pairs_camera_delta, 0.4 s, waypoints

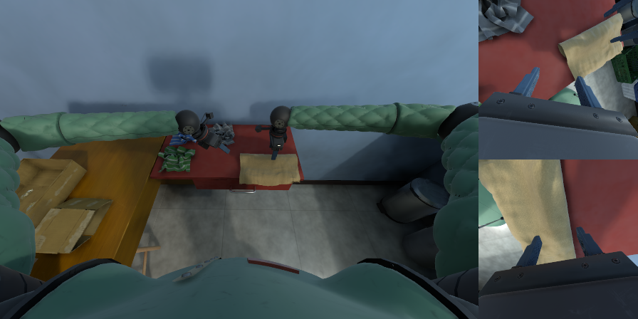R 166 -39 795, 0 61 79, 1 -79 61, 68. L -83 -52 736, 49 39 78, 71 33 -62, 70. Base. Head 0 52. Camera 1432, 0 -61 -79

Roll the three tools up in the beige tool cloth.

R: position x=+23 y=+11 z=+15 | L: position x=+0 y=+0 z=+0 | base forward=+0 left=+0 turn_left=+0.0 | head pan=+0.1 tilt=-0.1
